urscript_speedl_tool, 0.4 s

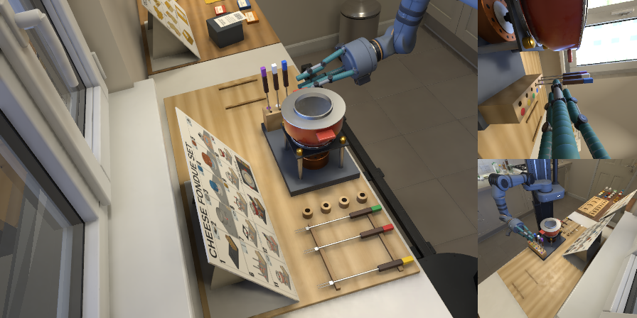R 90 694 907, -94 16 -31, 6 -81 -58, 23. Base. Camera 1662, -10 73 68, 99 13 0

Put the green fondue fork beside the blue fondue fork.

speedl(in_tool([-0.034, 0.117, -0.042, -0.21, 0.36, -0.57]), a=5)
rq_move(210)
set_base([0.000, 0.000, 0.000])
